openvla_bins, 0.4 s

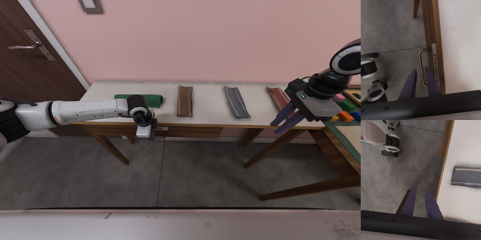R 365 27 453, 0 61 79, 2 -79 61, 24. L -141 84 622, 0 50 87, 3 -87 50, 24. Base. Head 0 52. Camera 1276, 0 -61 -79

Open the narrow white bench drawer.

128 128 128 128 128 128 48 128 132 136 128 128 128 47 128 128 128 128 128
